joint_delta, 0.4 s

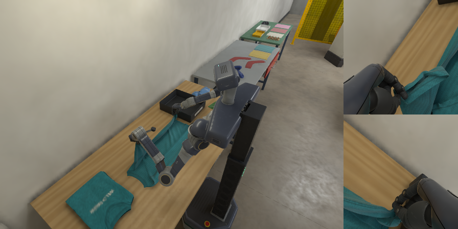R joints 61 71 -109 104 23 -52 68, 528 -221 891, 15 0 -99, 99 0 15, 0, tips 20 51 121, 26 58 127, 5 39 118, -10 43 56, -22 41 51. L joints 55 42 -47 101 49 -91 -16, 500 271 979, -1 0 -100, -89 45 1, 0, tips 6 -52 118, 20 -49 123, 6 -45 63, -10 -43 56, -22 -42 51. Torso joints 610. Base. Camera -198 873 1987, 44 -63 -64, -82 -57 0

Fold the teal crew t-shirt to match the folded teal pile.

R448532528440591505464500t501527482i492474489m500498498r500500500l500500500 L430556521407470551550500t511490496i500514493m500501501r500500500l501501501 B500500500
